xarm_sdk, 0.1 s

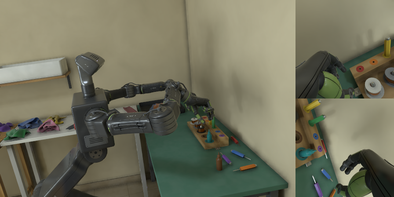R 553 -216 186, 22 -45 -87, 95 30 8, 30, tips 15 24 125, 23 70 126, 6 70 125, -10 40 66, -22 39 59. L 654 174 105, 10 -37 -92, -97 19 -18, 25, tips 15 -19 124, 15 -75 125, 6 -43 74, -10 -40 66, -21 -39 60. Base. Camera 55 -1254 663, 20 94 -29, 96 -24 -12
right.set_servo_cartesian([553.1, -216.1, 186.0, 174.4, 29.5, 104.9])
right.set_gripper_position(267)
right.move_thumb(14.9, 24.5, 124.5)
right.move_index(23.4, 69.7, 125.7)
right.move_middle(6.1, 69.6, 125.4)
right.move_ring(-9.9, 40.1, 66.1)
right.move_little(-21.6, 39.3, 59.3)
left.set_servo_cartesian([654.3, 174.4, 104.7, -169.1, -20.0, -104.8])
left.set_gripper_position(221)
left.move_thumb(15.0, -18.9, 124.3)
left.move_index(15.3, -74.6, 124.9)
left.move_middle(6.5, -43.3, 74.3)
left.move_ring(-9.7, -40.0, 65.9)
left.move_little(-21.4, -38.8, 59.7)
base.move(0.0, 0.0, 0.0)

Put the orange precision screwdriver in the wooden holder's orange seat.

right.set_servo_cartesian([550.4, -234.3, 185.7, 175.5, 24.7, 97.9])
right.set_gripper_position(268)
right.move_thumb(14.9, 24.6, 124.5)
right.move_index(23.4, 69.6, 125.7)
right.move_middle(6.1, 70.2, 125.5)
right.move_ring(-10.0, 40.0, 66.1)
right.move_little(-21.6, 39.3, 59.4)
left.set_servo_cartesian([654.4, 174.5, 104.6, -169.1, -20.0, -104.8])
left.move_thumb(15.1, -18.7, 123.7)
left.move_index(15.5, -75.2, 125.0)
left.move_middle(6.5, -43.3, 74.4)
left.move_ring(-9.8, -39.9, 65.9)
left.move_little(-21.3, -39.2, 59.9)
base.move(0.1, 0.2, 0.0)
